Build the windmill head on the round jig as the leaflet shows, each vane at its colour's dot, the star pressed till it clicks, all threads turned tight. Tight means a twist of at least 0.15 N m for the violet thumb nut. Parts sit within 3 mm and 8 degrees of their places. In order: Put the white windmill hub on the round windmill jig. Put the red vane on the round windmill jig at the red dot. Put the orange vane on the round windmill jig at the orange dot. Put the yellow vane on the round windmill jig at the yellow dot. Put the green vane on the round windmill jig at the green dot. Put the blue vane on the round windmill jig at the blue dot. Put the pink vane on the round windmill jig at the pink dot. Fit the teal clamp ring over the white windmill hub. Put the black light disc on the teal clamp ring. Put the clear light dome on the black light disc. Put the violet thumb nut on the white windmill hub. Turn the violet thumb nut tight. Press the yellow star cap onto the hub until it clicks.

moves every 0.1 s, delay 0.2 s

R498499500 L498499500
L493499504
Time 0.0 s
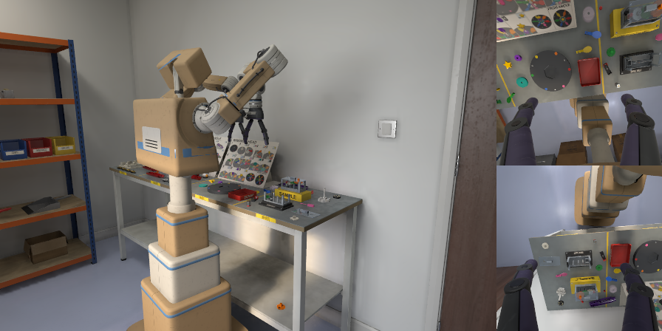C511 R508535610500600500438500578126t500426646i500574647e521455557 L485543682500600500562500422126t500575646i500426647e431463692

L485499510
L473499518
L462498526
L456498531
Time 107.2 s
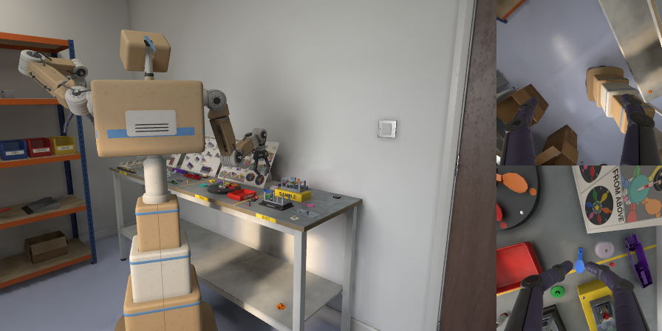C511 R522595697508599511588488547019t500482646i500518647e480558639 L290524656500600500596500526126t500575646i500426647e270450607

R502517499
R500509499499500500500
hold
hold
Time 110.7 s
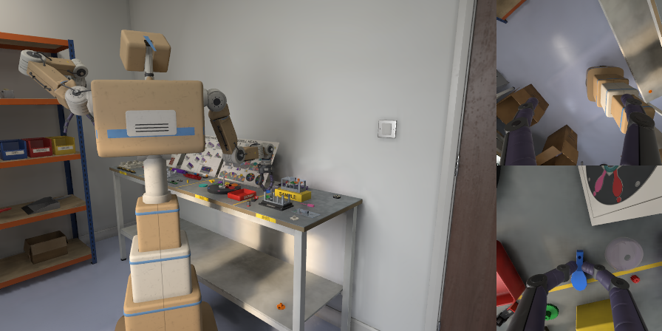C511 R526615696500600500589500545005t500489645i500511646e482556644 L290524656500600500597500526126t500575646i500426647e270450607

R493466499506505496500
R484461500510510494500
R472462501511518495500
R463468503510525499500
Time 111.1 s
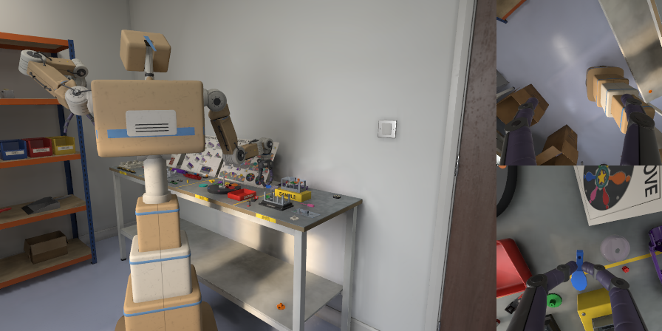C511 R525608696502600501590498544005t500489645i500511646e481557642 L290524656500600500596500526126t500575646i500426647e270450607

R455479504509531503500
R449487505509535506500
R445493506508538509500
R444497506508539511500e497502493
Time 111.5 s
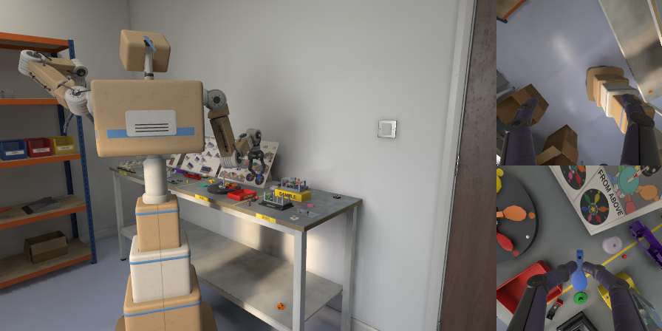C511 R511593698511598516599488511005t500489645i500511646e479560632 L289524656500600500596500526126t500575646i500426647e270450607

R444499507506539513500e496501499
R443500506505539514500e497500504
R443499507503539514500e498499510
R445499507502539514500
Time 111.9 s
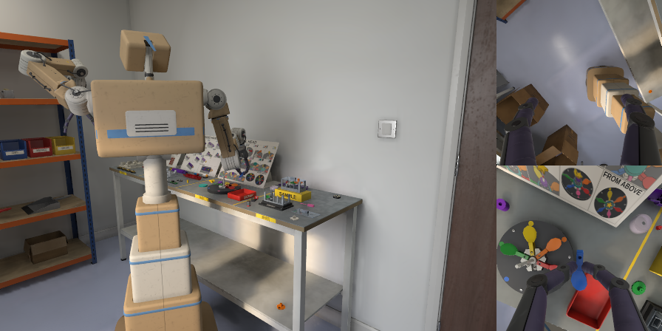C511 R488592701508597521591502458005t500489645i500511646e479560628 L289524656500600500596500526126t500575646i500426647e270450607

R449499506500536513500
R454501505499532512500
R465504505497524509500
R477510503495517506500
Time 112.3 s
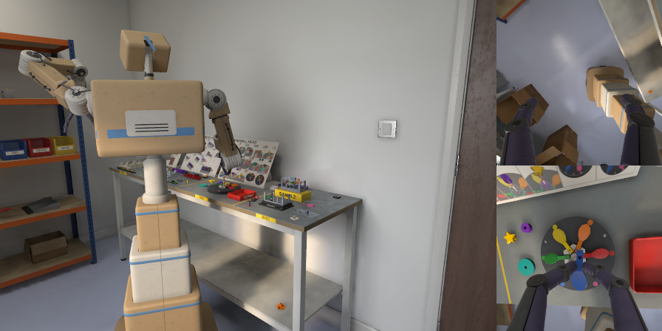C511 R466592705502598522555517418005t500489645i500511646e479560633 L289524656500600500597500526126t500575646i500426647e270450607

R488517502493509502500
R496522501491503500500
R500523501489500499500
R501521500488500499500
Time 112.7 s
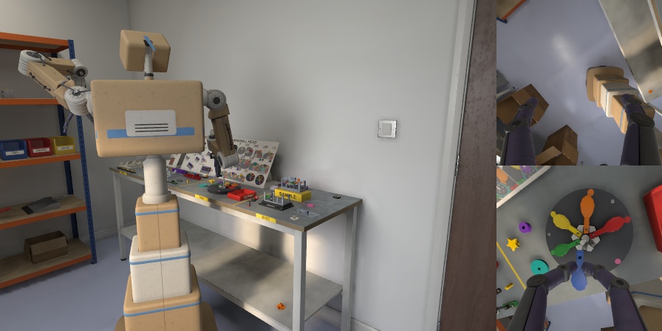C511 R455596706499599515530515406005t500489645i500511646e475560639 L289524656500600500597500526126t500575646i500426647e270450607

R500515499492500500500
R500509499497500500500
hold
hold
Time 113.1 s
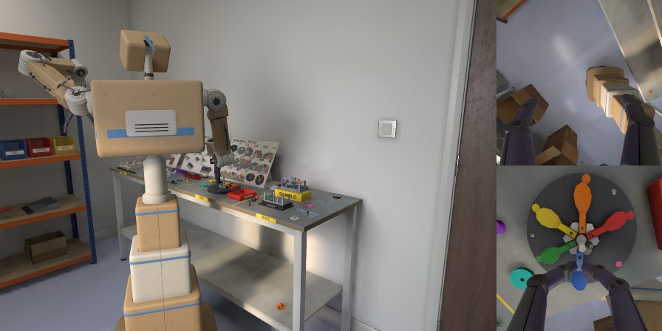C511 R455605707500600500529500404005t500489645i500511646e469559643 L289525656500600500597500526126t500575646i500426647e270450607

hold
hold
hold
hold
R501499499
